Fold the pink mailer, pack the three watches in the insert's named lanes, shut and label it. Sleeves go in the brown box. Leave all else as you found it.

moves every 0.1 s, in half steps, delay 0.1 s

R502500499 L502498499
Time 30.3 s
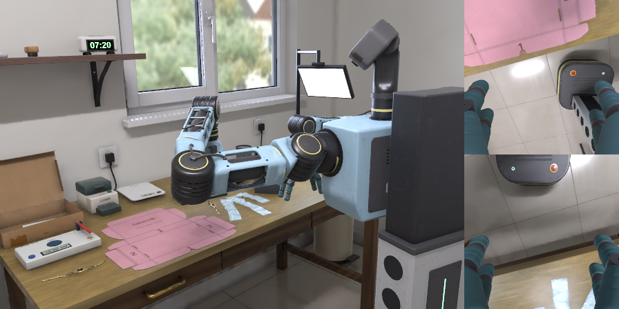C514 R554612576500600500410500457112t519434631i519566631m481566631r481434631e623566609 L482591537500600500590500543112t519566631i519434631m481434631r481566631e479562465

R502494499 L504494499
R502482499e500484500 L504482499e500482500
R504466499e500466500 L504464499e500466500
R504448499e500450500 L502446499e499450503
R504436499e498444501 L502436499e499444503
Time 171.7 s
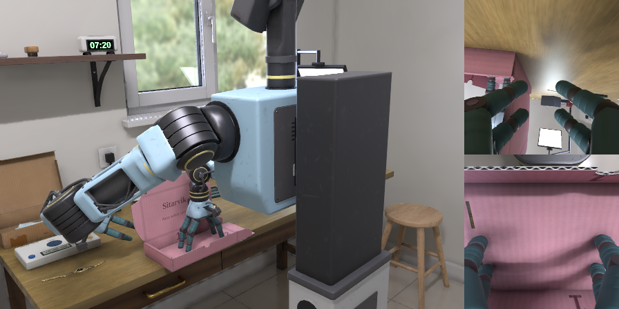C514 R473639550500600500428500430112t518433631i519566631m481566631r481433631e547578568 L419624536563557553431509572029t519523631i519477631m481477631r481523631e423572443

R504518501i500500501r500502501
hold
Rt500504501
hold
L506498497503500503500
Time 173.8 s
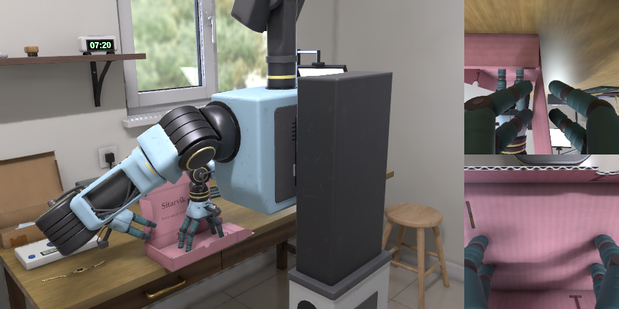C514 R473639550500600500428500430112t519434631i519567631m481567631r481434631e547578568 L434623535560557556431500573015t519514631i519483631m481482631r481516631e424574433

Ri500497502m500498502r500504502 L509500505t500495500i500504500r500495500
L509500502t500495500i500504500m500501500r500501500
L507500501t500495500i500499500m500501500r500501500
Rt500505502m500497501 L506500500t500495497i500508497m500509497r500490496
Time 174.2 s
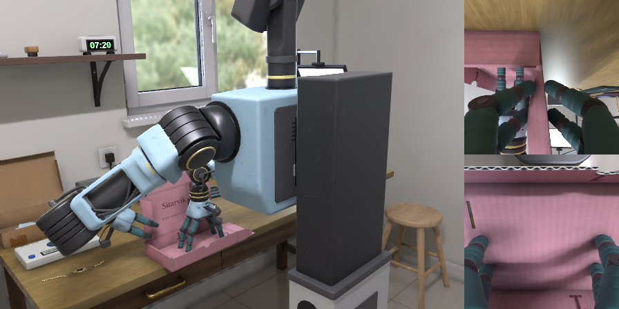C514 R473639550500600500428500430112t518434631i519567631m481567632r481434631e547578568 L436623536559557556431500573007t519510632i519486631m481480631r481515631e424574434

L506500500t500485491i500523488m500525489r500474487
Rr500504501 Lt500476485i500536477m500538478r500463476
Ri500497501 Lt500476485i500535476m500538476r500466476
L500498497m500530480r500472480
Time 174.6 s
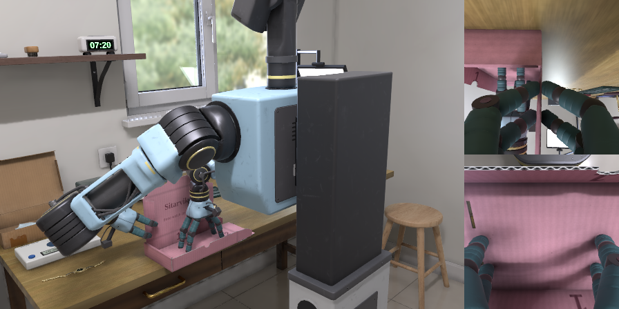C514 R473639550500600500428500430112t519434631i519567631m481567631r481434631e547578568 L436623536560557556431500573000t519505629i519493629m481489629r481505628e424574433

Li500531478
Ri500496501m500496501
Rt501506502
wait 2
Lt500489494i500517491m500516492r500485492
Rt500505502r500504502 L498498496t500501500i500501500m500499500r500499500
L500498492t500502500i500498500m500498500r500502500
Ri500495502 L500498489t500504500i500496500m500496500r500504500
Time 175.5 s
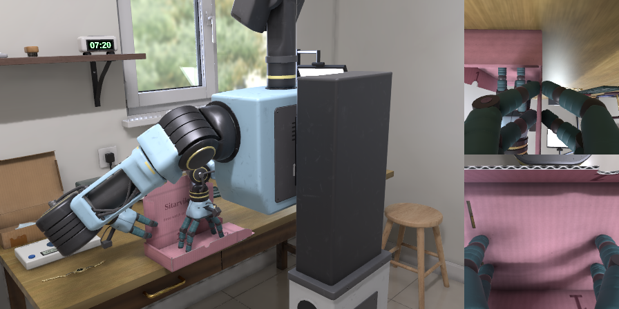C514 R473639550500600500428500430112t519434631i519567631m481567631r481434631e547578568 L436623536560557556431500573000t519507629i519491629m481488629r481506629e424574433

Rm500495502 L500500489t500512500i500489500m500489500r500512500
L500500489t500527501i500476502m500473501r500528501
Rt500506502 L500500489t500533500i500475502m500467500r500536500
L500500489t500520501i500481501m500478501r500523501
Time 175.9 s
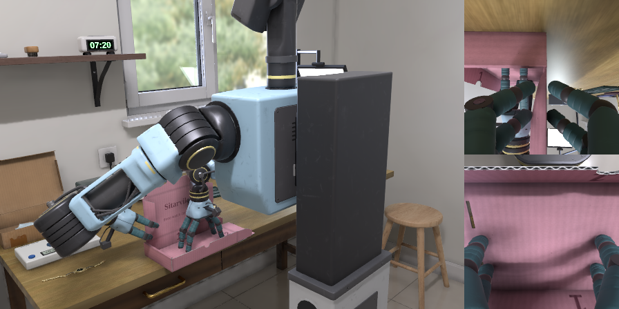C514 R473639550500600500428500430112t519434631i519566631m481566631r481434631e547578568 L436623534560557557431500572021t519519630i519482630m481477630r481517630e424574431

L501500490t500507500i500489500m500495500r500509500
L501500490m500504501r500500501
L504500493
L505500494
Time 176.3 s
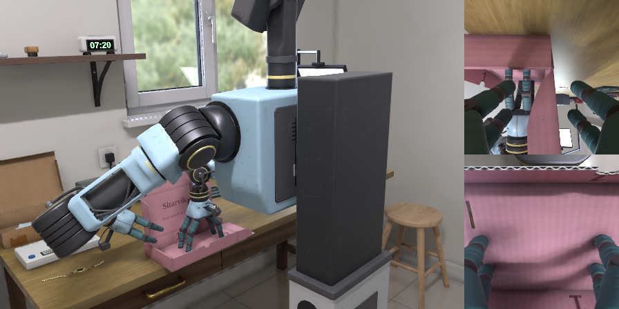C514 R473639550500600500428500430112t519434631i519566631m481566631r481434631e547578568 L436623532560557557431500572059t519539631i519463631m481459631r481539631e423573430

L505502494m500502500
Rr500505502 L505502494
L507500495
L505498494
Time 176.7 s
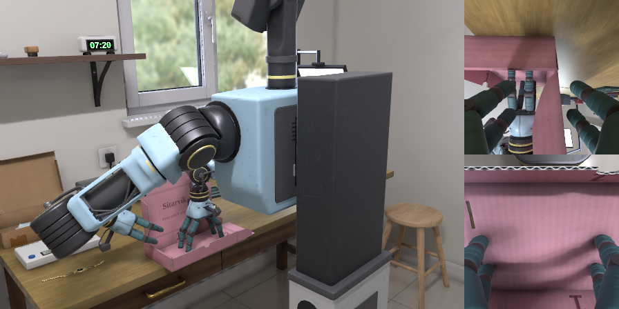C514 R473639550500600500428500430112t519434631i519566631m481566631r481434631e547578568 L437623531560557556431500572060t519538630i519462631m481462631r481538631e424573428

R503510500i500495502m500495502 L494496480
R503500500 L479492467
R503492500 L467488456
R504484498t500509501i500491501m500491501r500508501 L460484452
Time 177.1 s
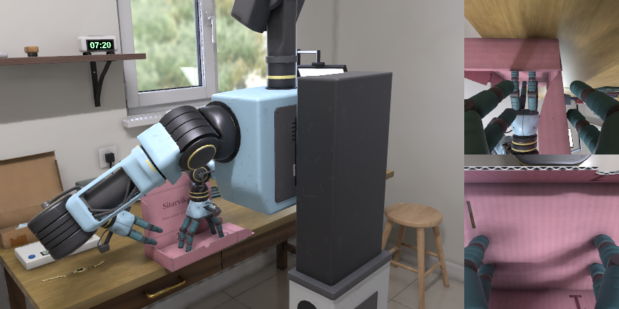C514 R473639550500600500428500430112t519435631i519566631m481566631r481434631e547578568 L436622528559557556431500572060t519538630i519462631m481462631r481538631e423572426

R506472497t500511500i500488500m500488500r500512500 L458482448
R508460497t500509499 L461480448497496500500t500506501i500494500m500494500r500506500
R511450497t500508499i500491499m500491499r500508499 L477480449483478501500t500518501i500482500m500482500r500518500
R515444498t500509499i500491499m500490499r500509499 L495482449468456503500t499525501i500472500m500473500r500526500
